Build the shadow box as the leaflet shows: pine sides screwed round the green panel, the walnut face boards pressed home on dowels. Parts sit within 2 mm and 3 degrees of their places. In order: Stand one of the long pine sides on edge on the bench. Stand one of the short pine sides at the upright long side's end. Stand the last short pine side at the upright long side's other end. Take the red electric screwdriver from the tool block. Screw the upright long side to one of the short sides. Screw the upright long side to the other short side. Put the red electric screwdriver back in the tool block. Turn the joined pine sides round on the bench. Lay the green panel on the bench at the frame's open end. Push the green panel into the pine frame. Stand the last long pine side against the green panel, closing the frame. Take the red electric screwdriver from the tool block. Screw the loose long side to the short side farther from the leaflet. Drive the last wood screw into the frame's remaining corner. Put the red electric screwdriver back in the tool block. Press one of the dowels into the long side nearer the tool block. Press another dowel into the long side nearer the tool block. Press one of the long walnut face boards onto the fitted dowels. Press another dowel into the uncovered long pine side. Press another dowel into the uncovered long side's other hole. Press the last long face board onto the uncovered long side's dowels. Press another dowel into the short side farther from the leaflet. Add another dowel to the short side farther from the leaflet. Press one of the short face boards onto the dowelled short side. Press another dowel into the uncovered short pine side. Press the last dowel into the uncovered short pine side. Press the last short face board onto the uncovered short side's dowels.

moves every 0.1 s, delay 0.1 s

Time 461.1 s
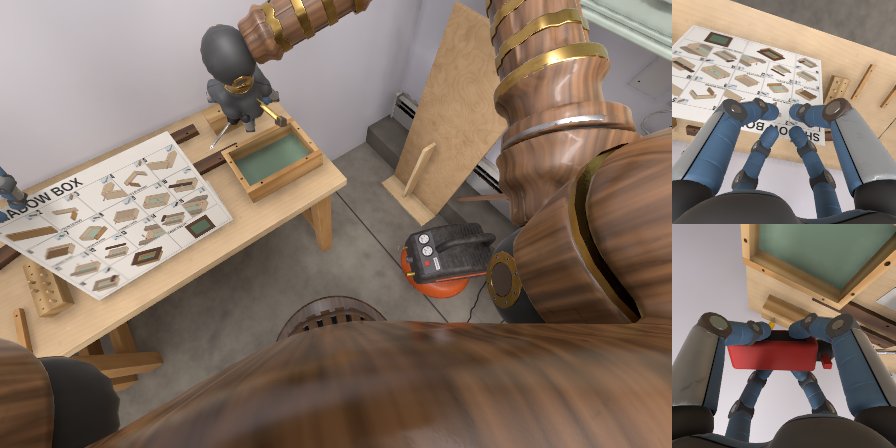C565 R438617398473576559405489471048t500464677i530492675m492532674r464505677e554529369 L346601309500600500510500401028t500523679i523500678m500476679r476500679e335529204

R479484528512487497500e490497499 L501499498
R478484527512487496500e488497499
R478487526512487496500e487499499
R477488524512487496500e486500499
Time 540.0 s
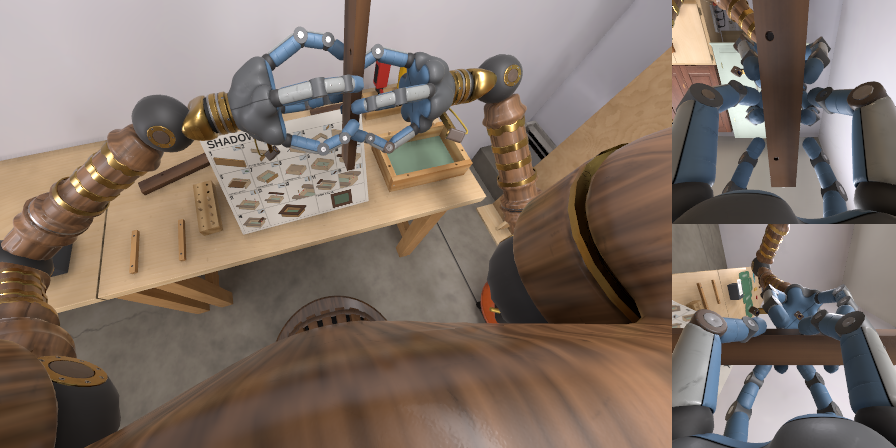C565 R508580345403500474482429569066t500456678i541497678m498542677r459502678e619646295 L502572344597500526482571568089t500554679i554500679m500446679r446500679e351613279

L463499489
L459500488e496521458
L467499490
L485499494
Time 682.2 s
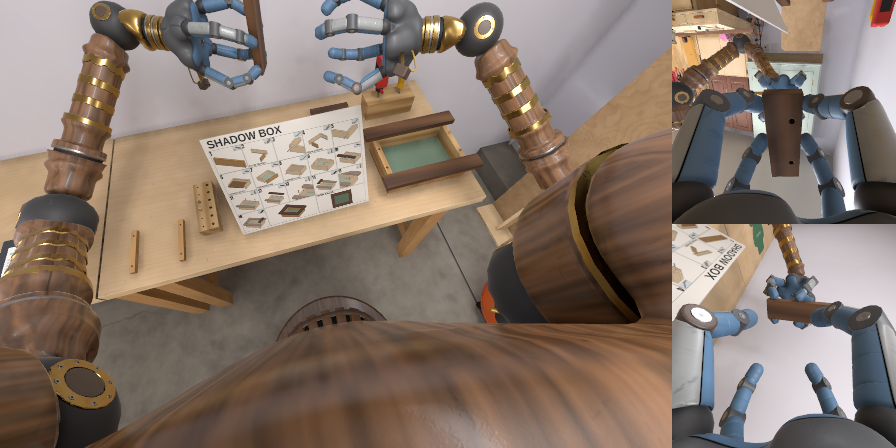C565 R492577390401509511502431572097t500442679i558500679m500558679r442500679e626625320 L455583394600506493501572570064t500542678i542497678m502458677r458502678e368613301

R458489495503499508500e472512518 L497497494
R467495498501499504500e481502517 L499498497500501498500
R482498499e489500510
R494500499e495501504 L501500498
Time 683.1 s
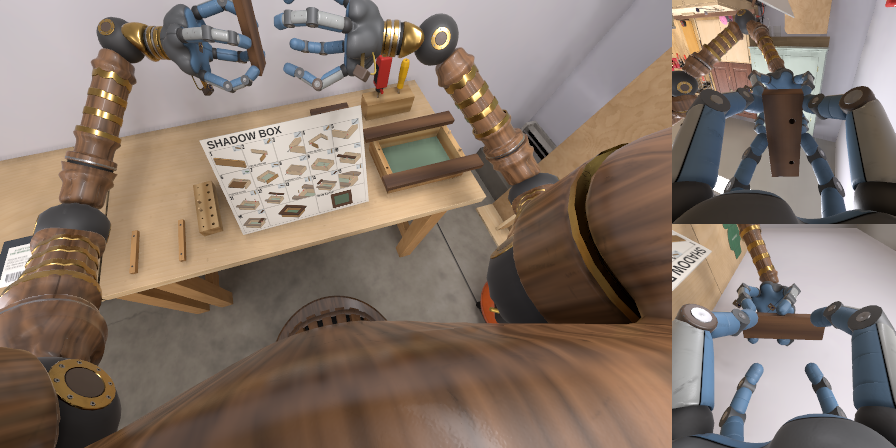C565 R478574389400501509506429571097t500442679i558500679m500558679r442500679e618627326 L455583393600500491506571570064t500542678i542497678m502458677r458502678e369616301

R481499502499500501500
R474500503
R472499503499500501500e487493518
R474499502
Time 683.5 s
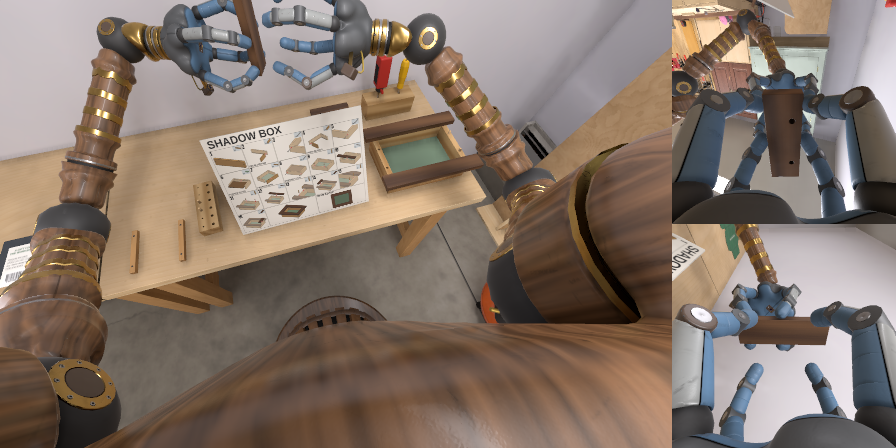C565 R470574391400500509507430571097t500442679i558500679m500558679r442500679e613626332 L455583393600500491506571570064t500542678i542497678m502458677r458502678e369616301

R477499501
R482498500
R487499500500501500500
R493499499
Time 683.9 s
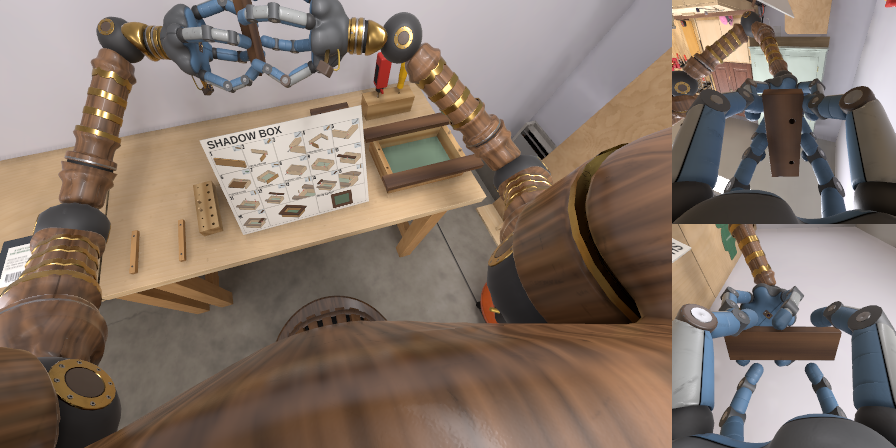C565 R460574392400499509507431572097t500442679i558500679m500558679r442500679e608624337 L455583393600500491506571570064t500542678i542497678m502458677r458502677e369616301

hold
hold
hold
hold
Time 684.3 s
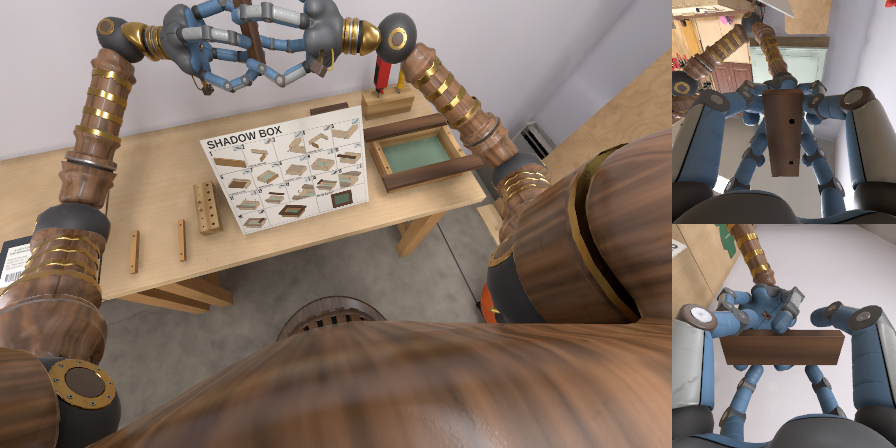C565 R459574392400499509507431572097t500442679i558500679m500558679r442500679e608623338 L455583393600500491506571570064t500542678i542497678m502458677r458502677e369616301

Rt500503500i497500500m500496500r503500500
Rt500506500i494500500m500494500r505500500
Rr505500500
Rt500506500i494500500m500494500r505500500
Rt500506500i494500500m500494500r505500500
Rt500506500i494500500m500494500r505500500
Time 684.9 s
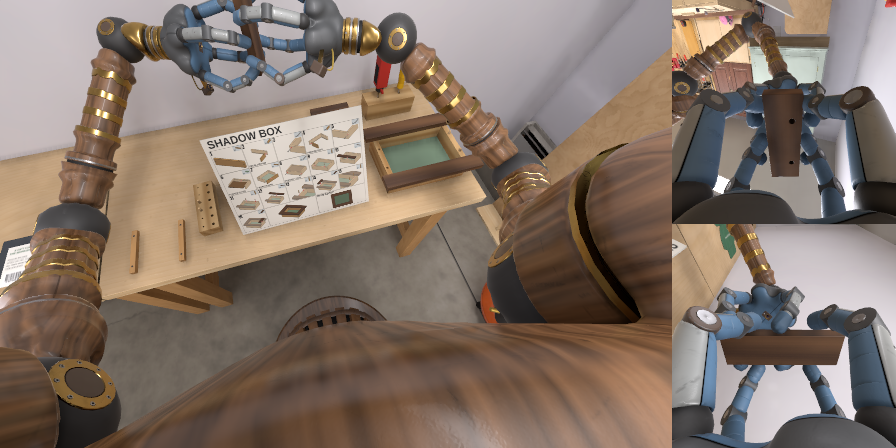C565 R459574392400499509507431572084t500449679i552500679m500552679r447500679e608623338 L455583393600500491506571570064t500542678i542497678m502458677r458502677e369616301

Rt500506500i494500500m500494500r505500500
Rt500506500i494500500m500499500r505500500
Rt500501500i494500500r505500500
Ri494500500r501500500
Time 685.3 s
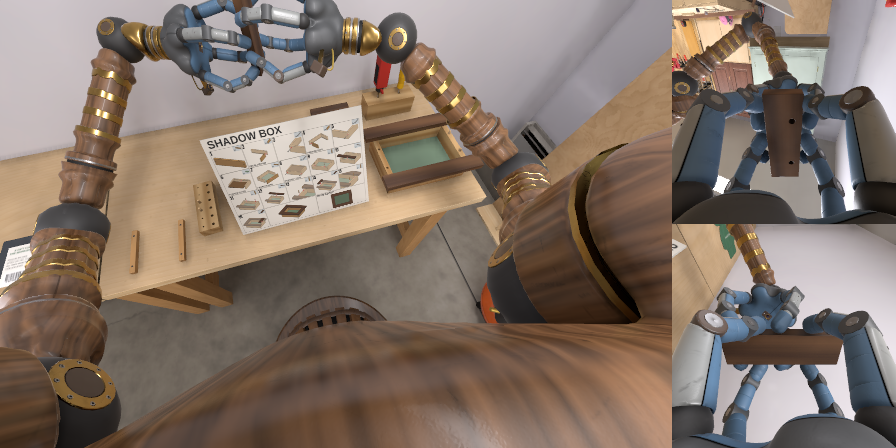C565 R459574392400499509507431572073t500456679i544500679m500548680r453500679e608623338 L455583393600500491506571570064t500542678i542497678m502458677r458502677e369616301

Rt500505498i496500498m500493498r505499498
Rt500510497i490501496m500485496r512499496
Rt500515495i483501493m500479493r519499493
Rt500515495i482502493m502480493r520499493
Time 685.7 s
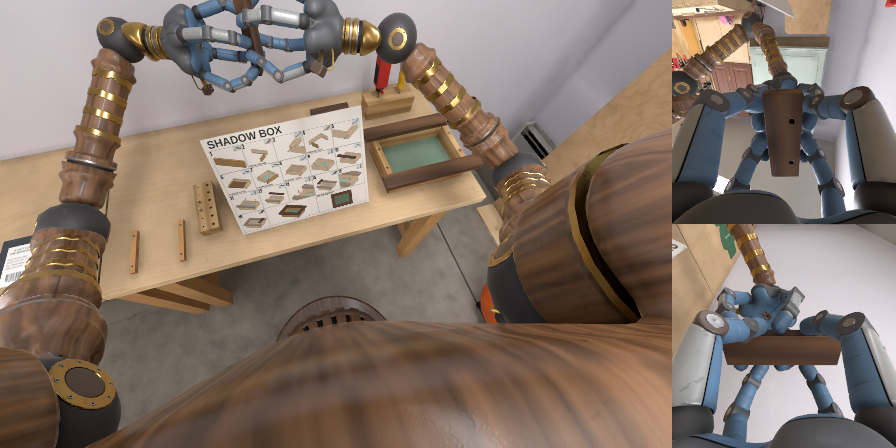C565 R459574392400499509507431572068t500458679i541499678m498545679r455501679e608623338 L455583393600500491506571570064t500542678i542497678m502458677r458502678e369616301

Rr519497494
R501499499500500500500i485504494m506483494r518495494
Rr517494494
Rr517493494
hold
Ri486505495m507483494r517492494 Lt500491497i487504496m496510497r510496497
Lt500497499i496503499m497503499r504497499
Lt500501500i500501500m500499500r499500500
Ri486506495m508483494r517491494 Lt500501500i501501500
Lt500502500i502501500m499498500r498499500
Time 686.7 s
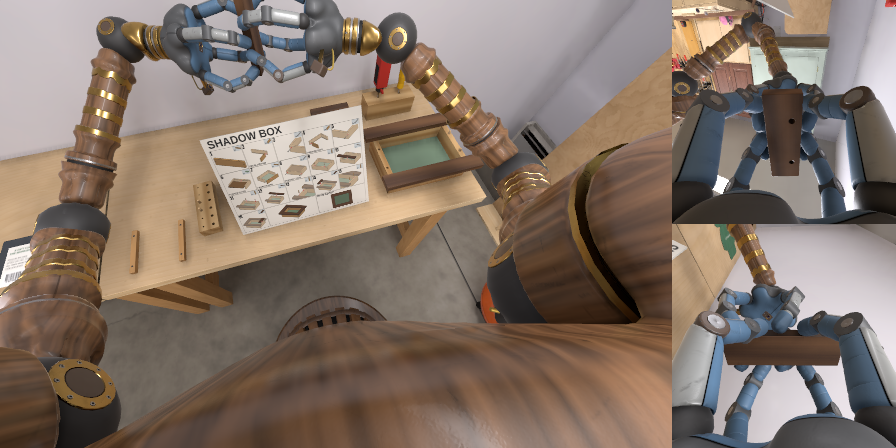C565 R459574392400499509507431572065t500459679i539498678m497543678r457503678e608623338 L455583393600500491506571570067t500543678i544496678m503457678r457503678e369616301

Lt500502500i502501500m499498500r498499500
Ri485507494m509484494r517489493 Lt500506500i506502500m499494500r494498500
Lt500509500i508502500m498491500r490498500
Li507502500m498493500
Lm499496501r496499501
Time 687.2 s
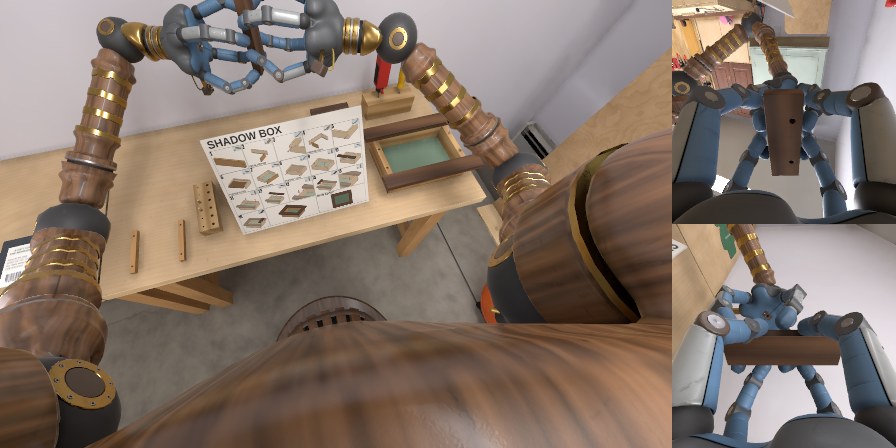C565 R459574392400499509507431572065t500458679i539498678m497543678r457503678e608623338 L455583393600500491506571570085t500553678i552499678m501448678r447501678e369616301

Ri485509494m510484493r517487493 L499499499t500500501
L494499499
L488499499i500501500
L477499501
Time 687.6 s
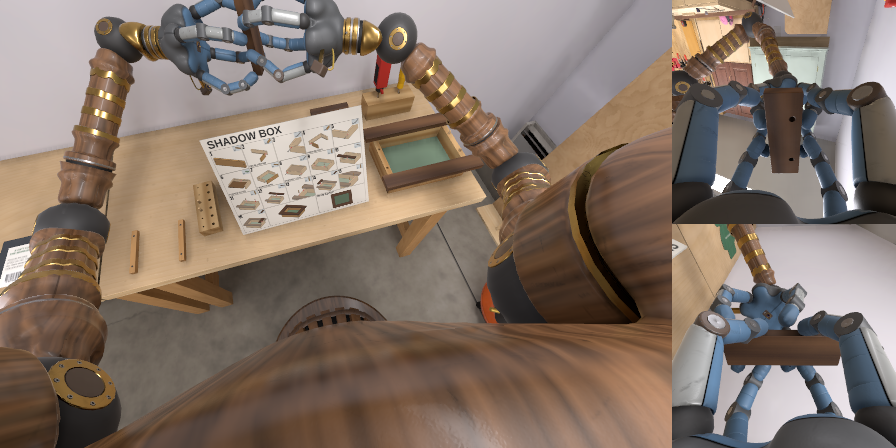C565 R459574392400499509507431572065t500458679i539498678m497543678r457502678e608623338 L453583393600500491506571570087t500553679i553499678m500447679r446500679e369615300

Rm511484494 L467499502e493490500
L459499502e491487500
L459499502e493487502
Rt499514494i485510494m512484494 L475499500e496491503
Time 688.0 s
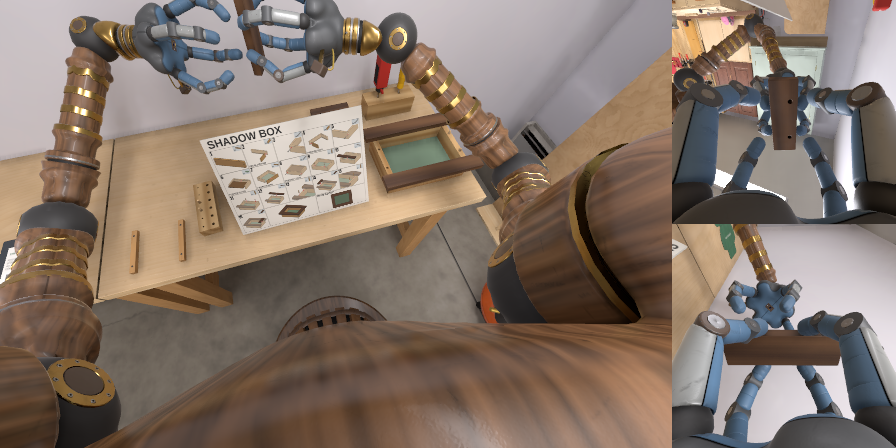C565 R459574392400499509507431572065t500458679i539498678m498543678r457502678e608623338 L438583394600500491506571570087t500553679i553500678m500447679r446500679e366612300

L493499499
hold
hold
Rt499514495i485511494m512484494
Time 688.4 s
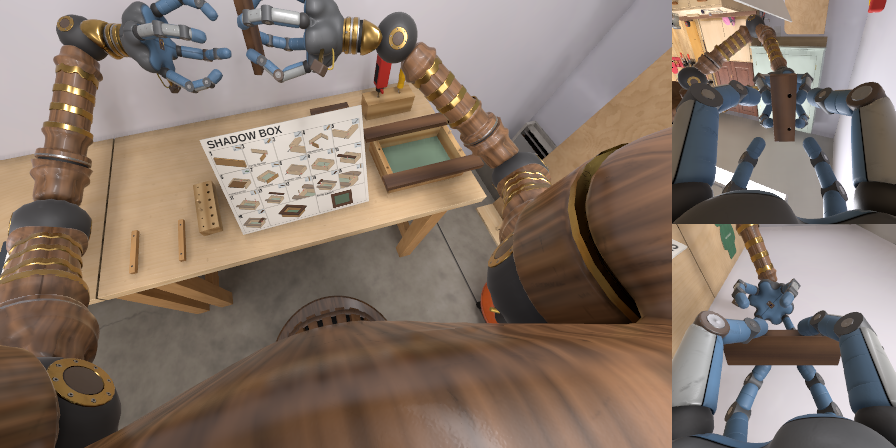C565 R459574392400499509507431572065t500458678i540498678m498543678r457502678e608623338 L434583394600500491506571570087t500553679i553500678m500447679r446500679e365610300

hold
L501499498
L502499498
Rt499514495i485512494
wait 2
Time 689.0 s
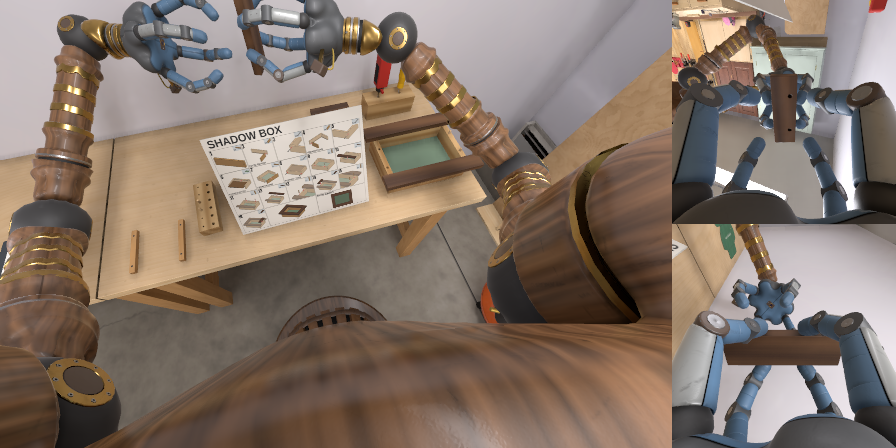C565 R459574392400499509507431572065t500458679i540498678m498543678r457502678e608623338 L434583394600500491506571570087t500553679i553500678m500447679r446500679e365610299

R513501498501499499500 L487499499
R526503499503497497500e509504490 L472500498500499502500
R532506501507493495500e509500493 L462502491500498507500
R533510502510489492500e506495499 L457503483499498512500
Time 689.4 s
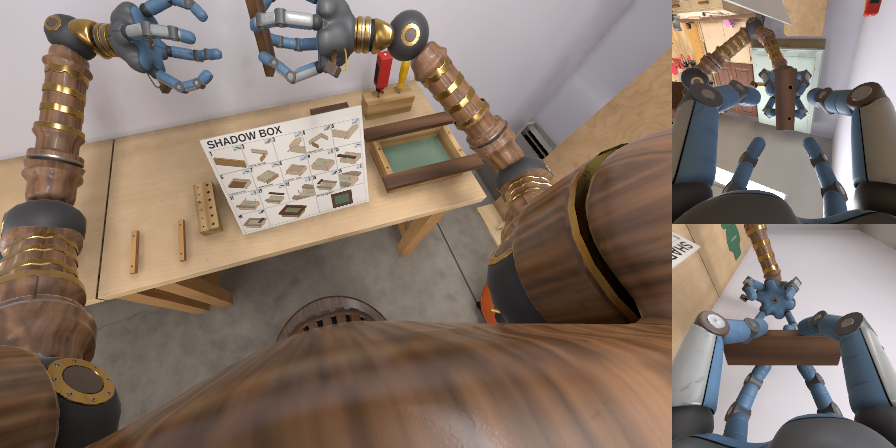C565 R468576392400503504501427569065t500458679i540498678m498543678r457502678e612624334 L423584393600505493502572570087t500553679i553500678m500447679r446500679e361608297

R533511503511488491500e506491503 L457504478498497516500
R532511503511488491500e506487506 L461505475498497518500
R534512504511488491500e506484508 L463505474498497518500
R536512504512488491500e507482508 L464506475498497518500
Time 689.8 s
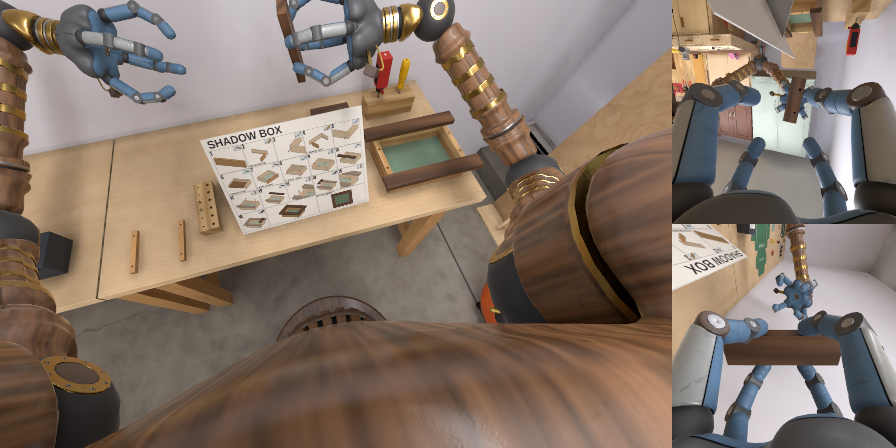C565 R481582393402515490482419556065t500458679i540498678m498543678r457502678e615622334 L408587385597526497483572568087t500553679i553500678m500447679r446500679e352602290

R538514504512488491500e508481508 L465506475498497518500
R540515505511488490500 L465505475498497519500e480475479
R541516506511488490500 L464505475498497519500e482476479
R542517506511488490500 L464505475498497518500e484477479
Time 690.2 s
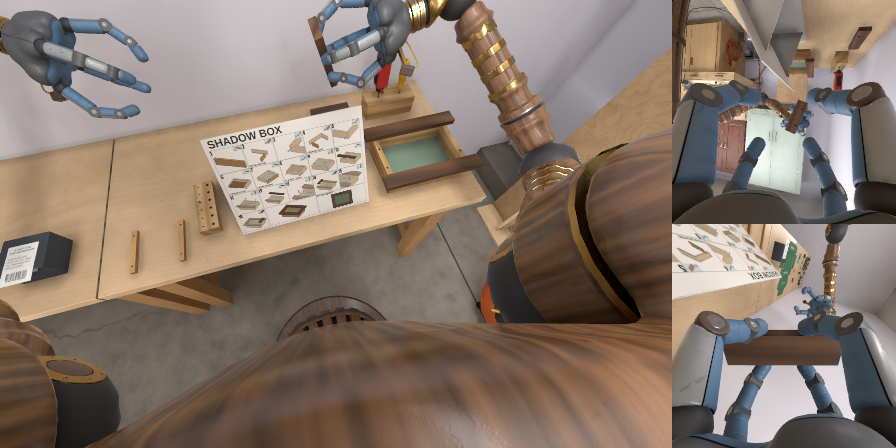C565 R500590396409533476461415534065t500458679i540498678m498543678r457502678e620613337 L389591373584554501458565563087t500553679i553500678m500447679r447500679e340591275

R543518506511488490500 L465506475498497518500e482469476
R544518506512488490500t499514494 L465506475497497518500e482463473
R546519505512487490500 L465505474497497518500e485465474
R546519506511488490500 L465505475498497518500e487462474
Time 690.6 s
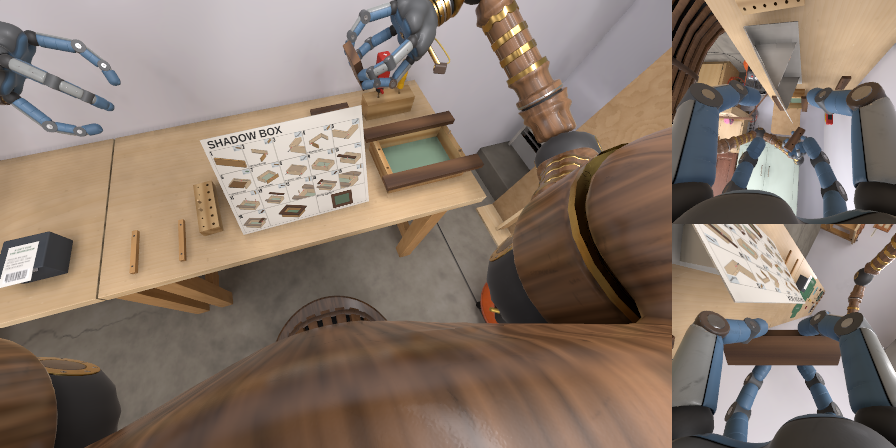C565 R517598398418547469447417514065t500458678i540498678m498543678r457502678e624607337 L374595364569572502441555559087t500553679i553500678m500447679r447500679e333581265

R546519506511488490500 L465506475498497518500e489463472
R546520506512488490500e508480503 L465506475498497518500e493472476
R546519506512488490500e514470500 L465506475498497518500e495480479
R546519506511488490500e519461498 L466506476498497519500e496478479
